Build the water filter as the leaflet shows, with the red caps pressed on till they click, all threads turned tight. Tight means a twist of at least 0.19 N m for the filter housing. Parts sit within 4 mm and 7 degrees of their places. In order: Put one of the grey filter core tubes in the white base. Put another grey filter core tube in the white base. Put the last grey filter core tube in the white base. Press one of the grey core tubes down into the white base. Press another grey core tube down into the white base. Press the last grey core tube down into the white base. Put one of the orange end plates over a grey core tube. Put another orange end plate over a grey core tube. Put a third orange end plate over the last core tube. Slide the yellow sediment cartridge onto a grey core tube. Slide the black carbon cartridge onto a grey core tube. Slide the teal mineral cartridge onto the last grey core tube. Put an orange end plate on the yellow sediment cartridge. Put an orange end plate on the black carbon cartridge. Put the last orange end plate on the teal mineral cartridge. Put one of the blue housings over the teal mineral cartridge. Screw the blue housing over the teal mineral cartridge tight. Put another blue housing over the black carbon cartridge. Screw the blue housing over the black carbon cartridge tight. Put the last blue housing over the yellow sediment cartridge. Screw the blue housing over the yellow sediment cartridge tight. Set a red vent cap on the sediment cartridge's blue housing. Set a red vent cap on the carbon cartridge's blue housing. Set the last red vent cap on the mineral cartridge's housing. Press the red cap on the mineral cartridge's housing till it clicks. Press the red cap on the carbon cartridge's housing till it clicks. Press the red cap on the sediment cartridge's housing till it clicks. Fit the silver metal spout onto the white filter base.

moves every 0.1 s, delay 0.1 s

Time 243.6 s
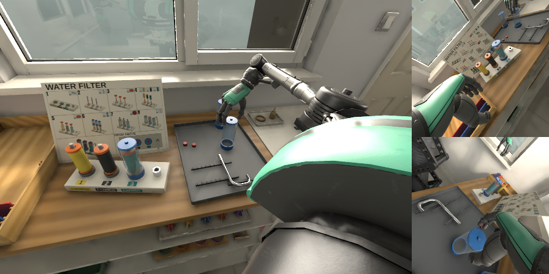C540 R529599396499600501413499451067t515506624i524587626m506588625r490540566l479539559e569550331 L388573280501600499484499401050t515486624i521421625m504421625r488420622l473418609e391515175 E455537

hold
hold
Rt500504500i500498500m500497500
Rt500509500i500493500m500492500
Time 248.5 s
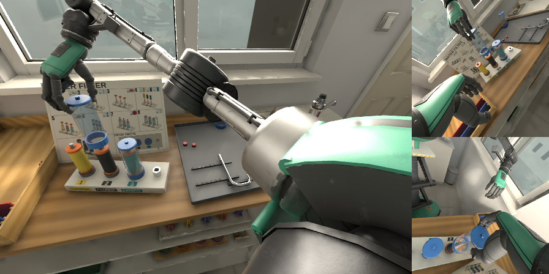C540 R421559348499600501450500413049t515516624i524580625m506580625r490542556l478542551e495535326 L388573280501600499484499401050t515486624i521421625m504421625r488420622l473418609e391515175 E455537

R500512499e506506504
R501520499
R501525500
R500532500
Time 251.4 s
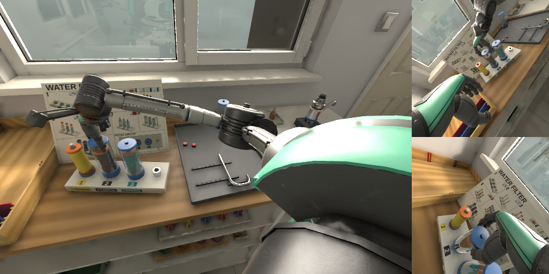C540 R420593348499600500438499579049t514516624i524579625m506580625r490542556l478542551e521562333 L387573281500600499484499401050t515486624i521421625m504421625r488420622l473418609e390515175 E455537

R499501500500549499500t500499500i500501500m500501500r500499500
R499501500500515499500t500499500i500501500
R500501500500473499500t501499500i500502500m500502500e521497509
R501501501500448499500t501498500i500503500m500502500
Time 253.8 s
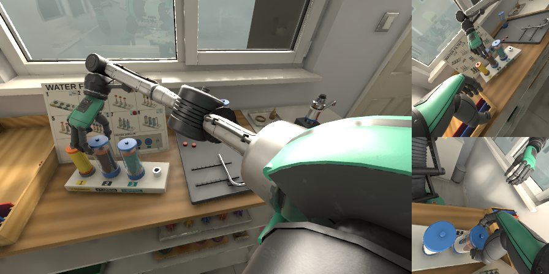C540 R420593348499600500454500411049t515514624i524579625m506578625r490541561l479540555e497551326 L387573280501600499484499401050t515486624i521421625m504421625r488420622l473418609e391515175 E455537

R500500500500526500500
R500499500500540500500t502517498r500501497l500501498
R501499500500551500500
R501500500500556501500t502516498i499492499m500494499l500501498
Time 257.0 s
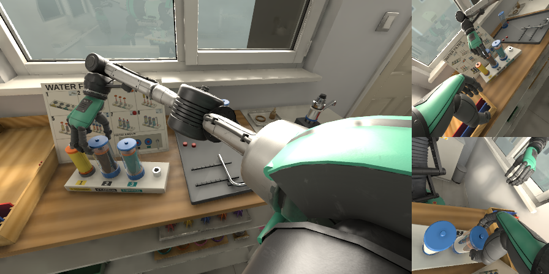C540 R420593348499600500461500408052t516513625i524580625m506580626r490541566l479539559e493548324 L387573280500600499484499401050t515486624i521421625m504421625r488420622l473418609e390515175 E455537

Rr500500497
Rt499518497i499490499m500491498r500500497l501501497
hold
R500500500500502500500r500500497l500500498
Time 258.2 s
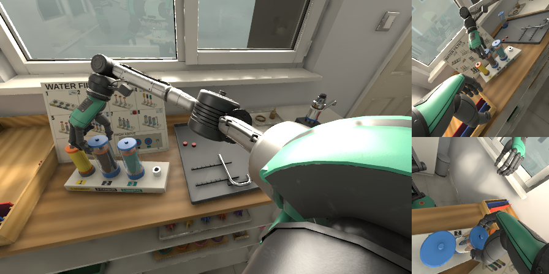C540 R420593348500600501434501425050t514514624i524578626m506578625r490542556l478541551e507555331 L388573280501600499484499401050t515486624i521421625m504421625r488420622l473418609e391515175 E455537

R502500500500555501500t502514498i499493499m500494499
R501500500500555501500t502513498
R501500499500555500500
R500500499500555500500
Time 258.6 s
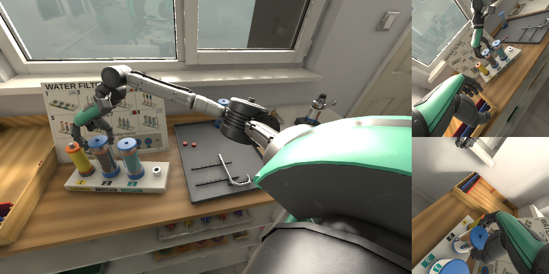C540 R420593348500600501401500489050t514514624i524579626m506579625r490543556l478542551e525560335 L388573280501600499484499401050t515486624i521421625m504421625r488420622l473418609e391515175 E455537

R500500499500556500500t503515498i499491499m500492498
R500500499500558500500t503516498
R500500499500559499500e469500493
R499500499500558499500t502511499i499494499m500494499
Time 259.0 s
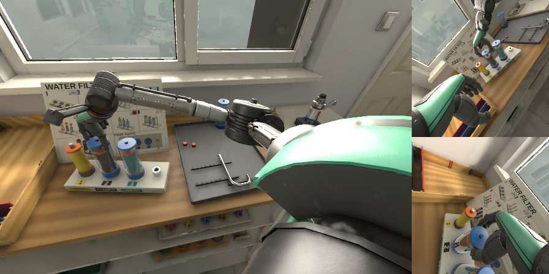C540 R421593348499600500422499563050t514514624i524579625m506578625r490543556l478542551e525561335 L388573280501600499484499401050t515486624i521421625m504421625r488420622l473418609e391515175 E455537

R499500499500558499500t500503500i500498500m500498500
R499500499501548499500t500499500i500501500m500501500
R499500499501509498500i500502500m500502500
R500500500500469498500t501499500i500503500m500502500e524496511
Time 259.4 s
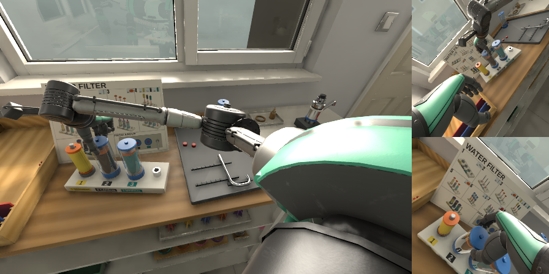C540 R420593348497600500487500599052t513513624i525579626m506579625r490543556l478542551e509562330 L387574280500600499484499401050t515486624i521421625m504421625r488420622l473418609e391515175 E455537

R502499501500447499500t501498500i500503500m500502500
R502498501500442500500t500496500i500505500m500504500r500499502l500499501
R501499500500441500500r500499504l500499503
R500499500500442500500t500498500i499502500l501498506
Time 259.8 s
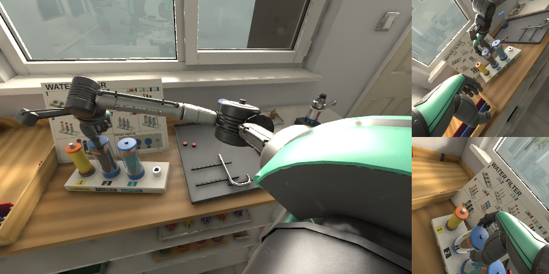C540 R420593348499600500435500576057t514510624i524583625m506582625r490542556l478541551e521560334 L388573280501600499484499401050t515486624i521421625m504421625r488420622l473418609e390515175 E455537

R499499500500443500500r500499506
R499499501500444500500l500500502
R500499501499444501500r500501503l500500502
R500499500499444501500r500500502
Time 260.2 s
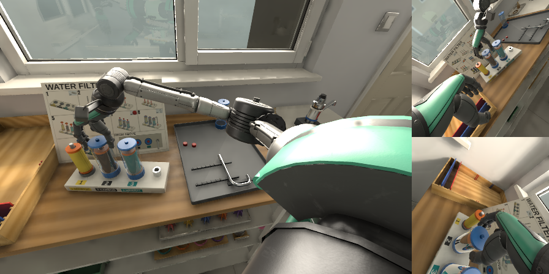C540 R421593348501600501400501506062t514508624i524585625m506584625r490541563l478540556e527560335 L388573280501600499484499401050t515486624i521421625m504421625r488420622l473418609e391515175 E455537

R499499500499444501500t501501500r500500502
R499499499500444500500t501502500i500498500m500498500r500499502l501500502
R499498499500454500500t500505500i500495500m500495500
R499499499501467500500t500505500
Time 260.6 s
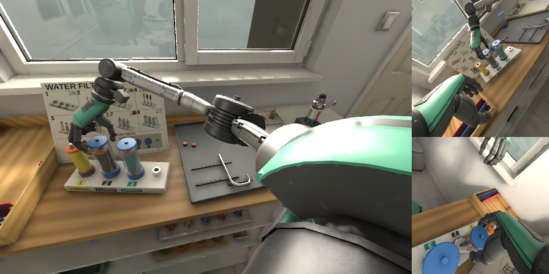C540 R420593348500600500425500434061t515509624i523585625m506584625r490541565l478539558e511557332 L388573280500600499484499401050t515486624i521421625m504421625r488420622l473418609e391515175 E455537

R500500500501476500500t500505500i500495500m500495500
R501500500501478500500t500501500i500499500m500499500
R500500500500478500500t500507500i500497500m500498500r500500499
R500500500500491499500t500513499i500494500m500495499r500500497l500500497
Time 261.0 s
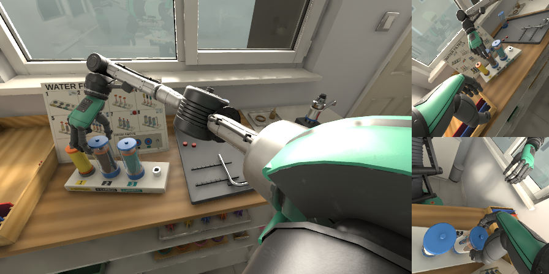C540 R420593348499600501458500409053t516512624i523580626m506579625r490541566l479539559e496550326 L388573280500600499484499401050t515486624i521421625m504421625r488420622l473418609e391515175 E455537

R500500500501508499500t500517498i499492499m500492498
R501500501501519500500m500494498r500500497l501500497e537519523
R502499501500522501500t501520497i499491499m500492499r500500497l501501498
R501499500499523500500t501519497m500491498l501501498
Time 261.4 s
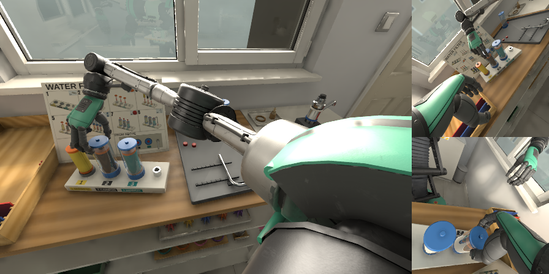C540 R420593348500600501455501411050t515514625i524579625m506578625r490540563l479540556e497550327 L388573280501600499484499401050t515486624i521421625m504421625r488420622l473418609e391515175 E455537

R500500500500530500500r500500497l500500498
R500500500500543500500t503518497l500500498
R501500500500553500500r500501497l500500498
R501500500500556501500
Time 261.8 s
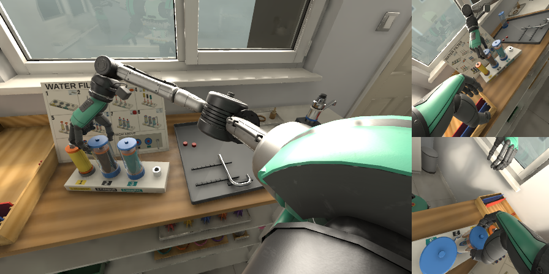C540 R420593348500600501422501438049t515514625i524578626m506578625r490540559l479540554e513556333 L388573280501600499484499401050t515486624i521421625m504421625r488420622l473418609e391515175 E455537

R501500499500556501500t502517498m500492499r500501498l500501498
R501500499500555500500t502516498i499492499r500501498e520506501
R500500499500556500500t502515498
R500500499500557500500t503514498i499492499m500492498r500501499
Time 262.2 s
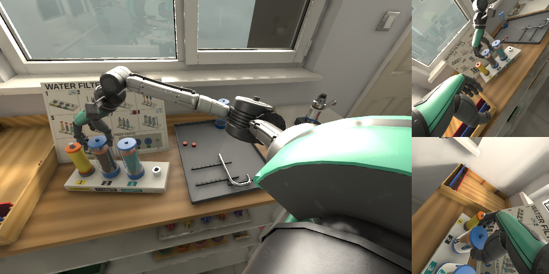C540 R421593348500600501401500511050t515514624i524579626m506579625r490542557l478541551e527560335 L388573280501600499484499401050t515486624i521421625m504421625r488420622l473418609e391515175 E455537

R500500499500558500500t503513498i499493499m500493498r499501499
R499500500500558499500
R499500500500559499500t501508499i499496499m500496499
R499500499500559499500t500502500i500499500m500500501r501500500
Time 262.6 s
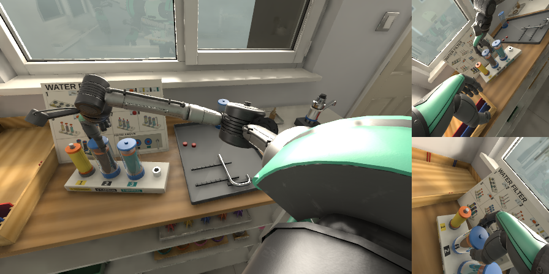C540 R420593348499600499439500579050t515514624i524578625m506578625r490543556l478541551e521562333 L387573280501600499484499401050t515486624i521421625m504421625r488420622l473418609e390515175 E455537

R499500499501542499500t500501500i500501500m500501500
R500499499501500499500t500499500i500502500m500502500e498497501
R501500500500462498500t501499500i500503500m500502500e530497513
R502500501500445499500t500498500i500503500m500502500
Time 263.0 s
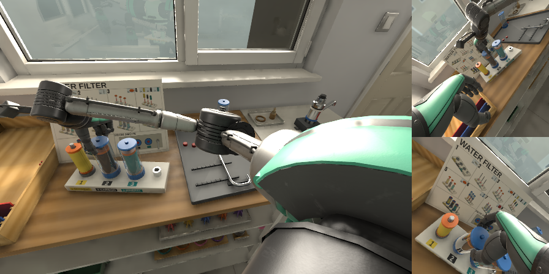C540 R420593348498600500484500599053t514513624i524580625m506580625r491543556l478541551e510563330 L388574280501600499484499401050t515486624i521421625m504421625r488420622l473418609e391515175 E455537

R502499501500442500500t500496500i500504500m500504500r500498502l500499502
R501499500500442500500t500497500r499499504l500499503e533494509
R500499500500442500500l501497504
R499499501500443500500r500499506l501499505
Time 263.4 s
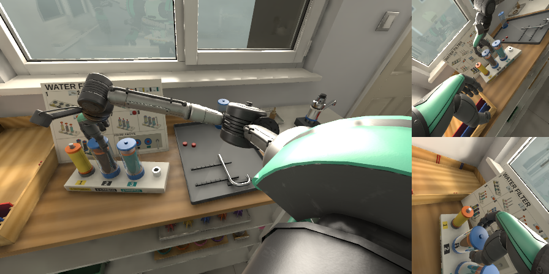C540 R420593348500600500418500558060t515509624i524584625m506584625r491541558l478540553e524562334 L387573280500600499484499401050t515486624i521421625m504421625r488420622l473418609e390515175 E455537

R499499501500444501500r500499505
R500499501499444501500r500499505l500500503
R500499500499444501500r500500502
R499499500500443500500r500500502l500500502
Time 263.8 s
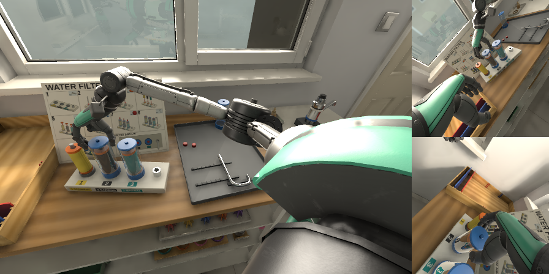C540 R420593348500600501401501483061t515509624i524585625m506585625r490540564l479539558e524560335 L387573280501600499484499401050t515486624i521421625m504421625r488420622l473418609e390515175 E455537

R499499499500445500500t500504500i500497500m500497500
R499498499500457500500t500505500i500495500m500495500
R500499499500470500500t500505500i500495500m500495500
R500500500500476500500t500504500i500495500m500495500
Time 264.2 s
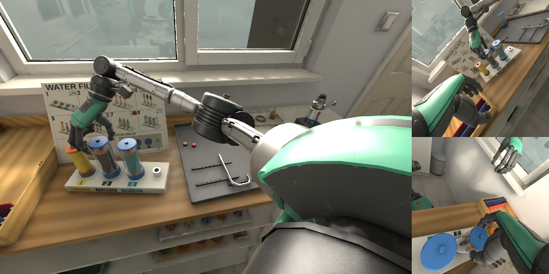C540 R420593348500600501438500422056t515511624i524582625m506582625r490540566l478539560e505555330 L388574280501600499484499401050t515486624i521421625m504421625r488420622l473418609e391515175 E455537

R500500500500477500500i500499500m500499500r500500499
R500500500501479500500t500509499i500496500m500497499r500500498l501500498
R501499500501487500500t501516498i499493499m500495498r500500497
Rt501517498m500494498r500500497l501500497
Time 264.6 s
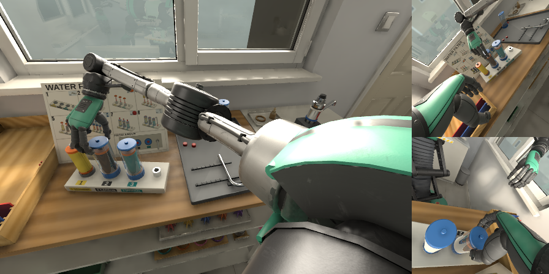C540 R420593347499600500467500406051t515513624i524580625m506579625r490540565l479539559e491546322 L388573280500600499484499401050t515486624i521421625m504421625r488420622l473418609e391515175 E455537

Rt500519498i499490499m500492499r500500497
Rt500518497m500492499r500500497l501500497
Rr500500497
Rr500500497l500500498
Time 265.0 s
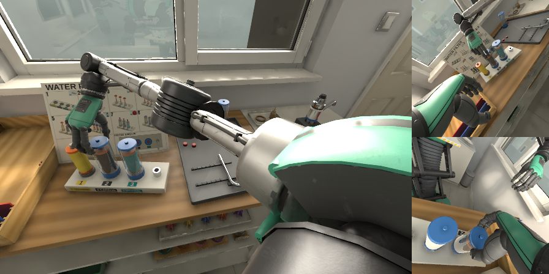C540 R420593347499600501471500404049t515515625i523579625m506578625r490540562l479539556e488545320 L388573280501600499484499401050t515486624i521421625m504421625r488420622l473418609e391515175 E455537

R500500500500504500500t501516498i500491499r500500497l500500498
R500500500500512500500i500492499m500493499l500500498
R500500500500519500500t501515498r500501498l500501498
R500500500500522500500t501514498i499493499m500494499e535519520
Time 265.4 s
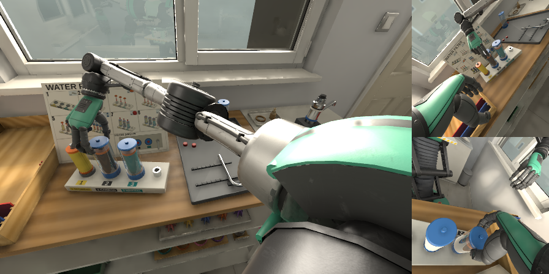C540 R420593348500600501464501407049t515514624i524578625m506578625r491540558l479539553e493548324 L388574280501600499484499401050t515486624i521421625m504421625r488420622l473418609e391515175 E455537

R500500500500522500500l500501499
R500500500500526500500t502513498i499494499m500495498r499501499l500501499
R500500501500539500500m499495499
R501500501500551500500t502515498i499493499m499494499r499501499l500501499
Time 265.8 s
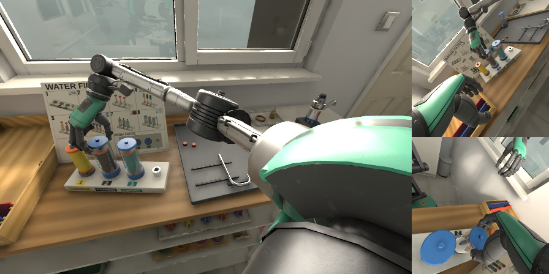C540 R420593348500600501436501423050t514514624i524578625m507578625r490541557l479541551e506555331 L388573280501600499484499401050t515486624i521421625m504421625r488420622l473418609e391515175 E455537

R501500500500555501500t501518498i499491499m499493499r500502499
R500500499500555501500m500492498
R500500499500555500500i499490499e523507502
R500500499499556500500
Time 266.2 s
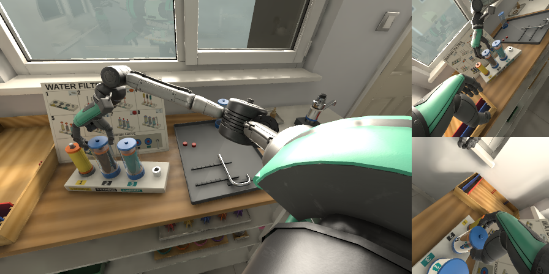C540 R420593348500600501401500487049t515515624i524579625m506578625r490543556l478542551e524560335 L388573280501600499484499401050t515486624i521421625m504421625r488420622l473418609e390515175 E455537

R499500499499557500500t501516498i499491499m500493499
R499500499500557500500t502515498i499492499
R499500499500558500500
R499500500500559500500t502511499i499494500m500495499e462500490
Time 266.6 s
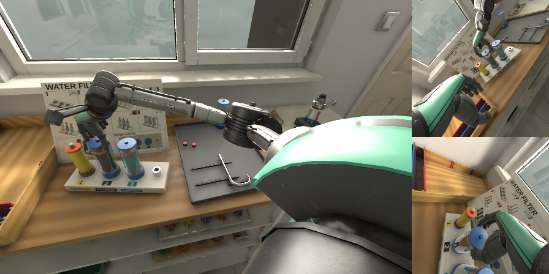C540 R420593348499600500421500561049t514514625i524578625m506578625r490543556l478542551e524562334 L388573280501600499484499401050t515486624i521421625m504421625r488420622l473418609e390515175 E455537

R499500500500559499500t501504500i500498500m500498500
R499500499500551499500t500499500i500501500m500501500
R499500499500513499500i500502500m500502500e487497496
R500500500500471499500t501499500i500502500m500502500
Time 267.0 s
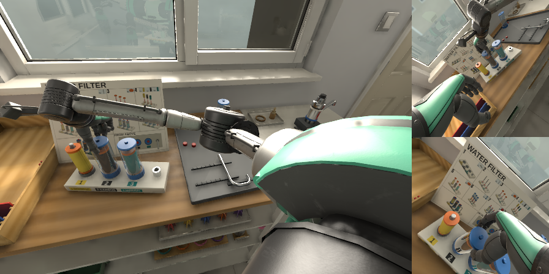C540 R420593348498600500487500599051t513513625i524579625m506579625r490543556l478542551e509563329 L388573280500600499484499401050t515486624i521421625m504421625r488420622l473418609e391515175 E455537

R502500500500448499500t501498500i500503500m500502500
R503500500500443499500t500496500i500505500m500504500r500499501l500499501
R501499500500442499500r500499502l501497503e534494510
R499499500500441500500t501498500i500502500r500498506l500499504
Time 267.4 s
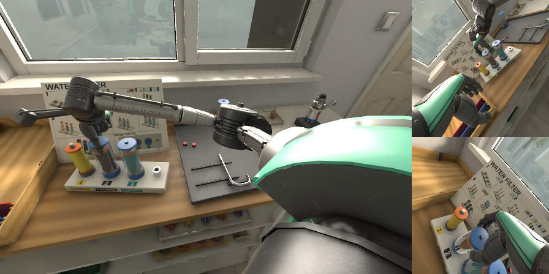C540 R420593348499600500437499578058t514510625i524583625m506582625r490543556l478541551e520562333 L388573280501600499484499401050t515486624i521421625m504421625r488420622l473418609e390515175 E455537

R499499500500442500500t501500500m500501500r500499504l500499503
R500499500499444501500l500500506
R500498500499444501500r500500502
R499499500499444500500
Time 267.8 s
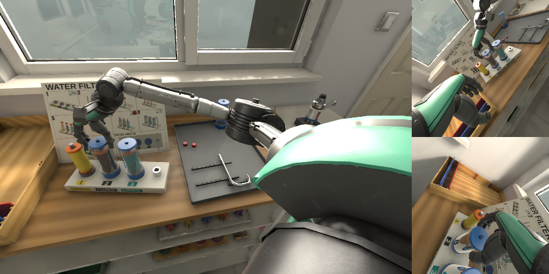C540 R420593348500600502400500508061t515508625i524585625m506584625r490541561l478539556e527560335 L388573280501600499484499401050t515486624i521421625m504421625r488420622l473418609e391515175 E455537

R499499500499444500500r500500502
R499499499499444500500t500501500i500499500m500498500r500499504l501500501
R499499499500453501500t500504500i500495500m500495500
R499499499500466501500m500495500
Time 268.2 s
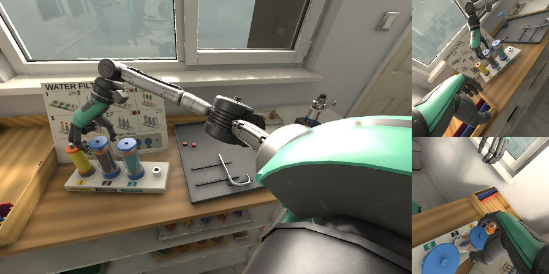C540 R420593348500600501424501435061t515509625i524584625m506584625r490540564l478539559e511557332 L388573280500600499484499401050t515486624i521421625m504421625r488420622l473418609e391515175 E455537

R500499500500476500500t500504500i500495500m500495500
R501499500501479499500t500504500i500497500
R500499500501479500500t500504500i500499500
R500500500500486500500t500504499i500497499m500497499r500500499l500500499
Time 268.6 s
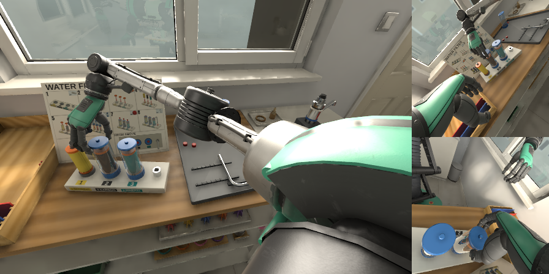C540 R420593348499600501456500410052t515512625i524580626m506579625r490540566l479539560e497550326 L388573280500600499484499401050t515486624i521421625m504421625r488420622l473418609e391515175 E455537

R500500500500502500500t500511498i499493499m500494498r500500497l500500497
R501500500501515499500t500517498i499491499m500492498
R502499501500521500500r500500497l501500497
R502499500500522500500t502518498i499490499m500491499r500500497l501501498e534515517
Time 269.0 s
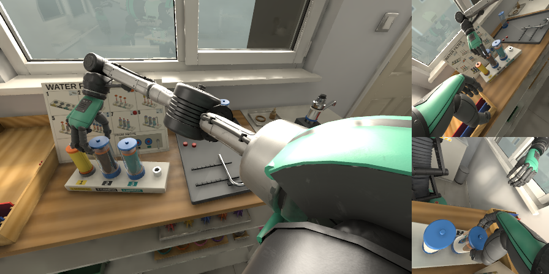C540 R420593348500600501458501409050t515513624i524579625m506577625r490540564l479539557e496550326 L388573280501600499484499401050t515486624i521421625m504421625r488420622l473418609e391515175 E455537

R501499500500524500500m500491498r500500497l501501498
R501500500500536500500r500500497l500500498
R501500500500549500500t503516498i499491499r500500497l500500498
R502500500500556501500t502514498i499492499m500493499l500500498
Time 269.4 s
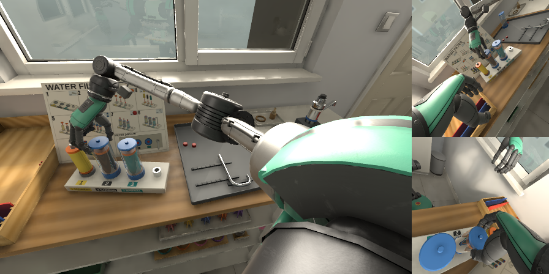C540 R420593348500600501428501431049t514514624i524578625m506577625r490540560l479540555e510556332 L388574280501600499484499401050t515486624i521421625m504421625r488420622l473418609e391515175 E455537

R501500500500556501500t502513498i499493499m500494499r500501498l500501498
R501500499500555501500t503512499l500501498e526509503
R500500499500555500500
R500500499500557500500t503513498m500493498r499501499l500501499
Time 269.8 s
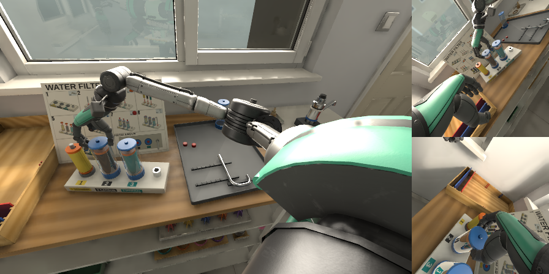C540 R420593348500600501400500501049t514514624i524579625m506577625r491540558l479541552e526561335 L387573280501600499484499401050t515486624i521421625m504421625r488420622l473418609e390515175 E455537

R500500499500558500500t504514498i499492499m500492498
R500500498500558500500t504516498r499501499
R499500498500558500500t503514499m500493499e463501490
R498500499501559499500t501506500i499497500m500497500
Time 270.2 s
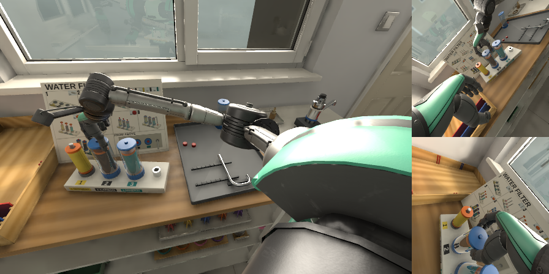C540 R420593348499600500431500573049t515514624i524579625m506577625r490541557l478542551e522563333 L388573280501600499484499401050t515486624i521421625m504421625r488420622l473418609e390515175 E455537

R498500499501556499500t500499500i500501500m500501500e453496483
R499500498501522499500i500502500
R499500499501478499500t501499500i500502500m500502500
R501500501500450499500t501498500i500502500m500501500
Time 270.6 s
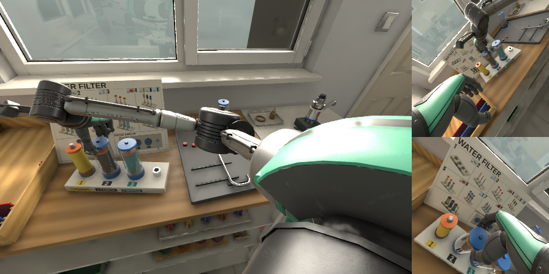C540 R420593348498600500489500599053t513512624i524580625m506579625r490541556l478542551e508562329 L388574281501600499484499401050t515486624i521421625m504421625r488420622l473418609e391515175 E455537

R502499501500443500500t500495500i500504500m500504500r500499501l500500501
R501498500500442500500t500496500m500505500r500500502l500500503e537494512
R500499500500442500500t501498500r500499506l501498505
R499499501500443500500t501500500r500499504l501497504
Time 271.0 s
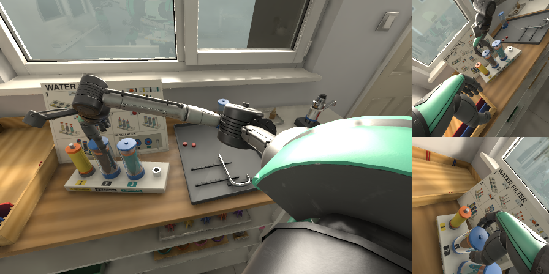C540 R420593348500600501425500566060t514508624i524583625m506583625r490541557l478542552e523562334 L387573280500600499484499401050t515486624i521421625m504421625r488420622l473418609e390515175 E455537

R500499501499444501500t501501500l501498504
R500499501499444501500r500500502
R500499501499445501500
R499499500500444500500r500500502l500500502
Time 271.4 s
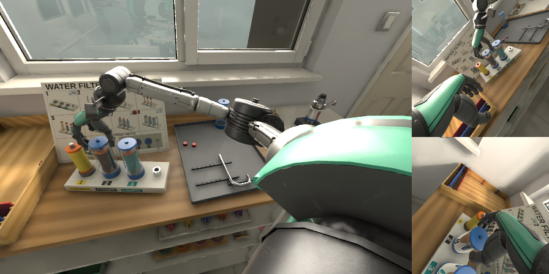C540 R421593348500600501400500492061t515509624i524584625m506585625r490540562l479539557e525560335 L388573280501600499484499401050t515486624i521421625m504421625r488420622l473418609e391515175 E455537

R499499500500443500500i500499500m500499500r500500503
R499499499500451500500t500505500i500495500m500495500
R499499499500465501500
R500499500500475500500t500505500i500495500m500495500
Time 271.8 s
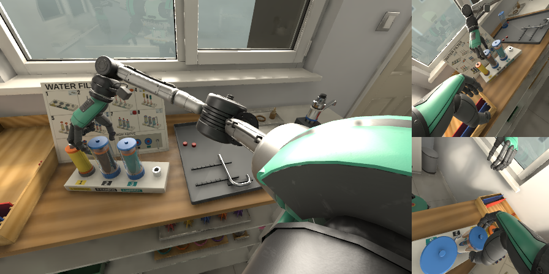C540 R420593348500600501433500426059t515510624i524582625m506583625r490540565l478539559e508556331 L388573280501600499484499401050t515486624i521421625m504421625r488420622l473418609e391515175 E455537

R501500500500478500500t500501500i500499500m501500500
R500500500501478500500t500507500i499496500m500498500r500500499l500500499
R500500500501481500500t500513499i499493500m500495499r500500497l501500497
R500499500501489499500t500517498i499491499m500492498
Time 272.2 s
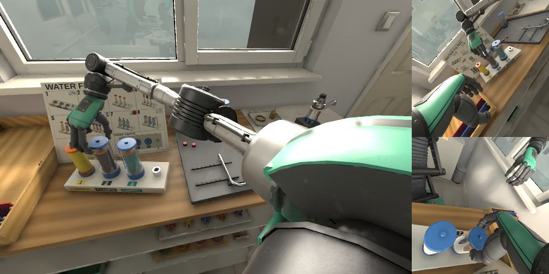C540 R420593348499600500462500408052t516513625i524580625m506580625r490540566l478539559e494548324 L388573280500600499484499401050t515486624i521421625m504421625r488420622l473418609e390515175 E455537

Rr500500497l501501497
Rt499518497i499490499m500491498r500500497l501501498
R501499500500500500500l500500498
R500499500500502500500r500500497l500500498
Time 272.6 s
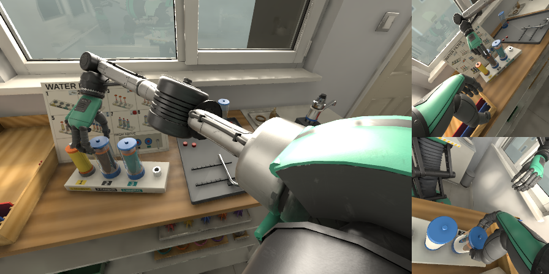C540 R420593348500600501471501404050t516514625i524578625m506578625r490540562l479540556e487544320 L388573280501600499484499401050t515486624i521421625m504421625r488420622l473418609e391515175 E455537

R499500500500510500500l500500498
R500500500500517501500r500501497l500501498
R501499500500521501500e539521524
R500499501500521501500
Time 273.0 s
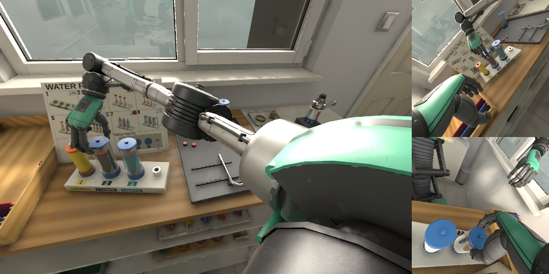C540 R420593348500600501460501408049t515514625i524578626m506578625r490540559l479540553e495549325 L388573280501600499484499401050t515486624i521421625m504421625r488420622l473418609e391515175 E455537

R500500500500522500500t502516498i499491499m500493499r500501499l500501499
R500500500500532500500
R500500501500546500500t501515498i499492499r500501499l500501499
R501500501500554501500t501514498i499493499m500494499r500501499
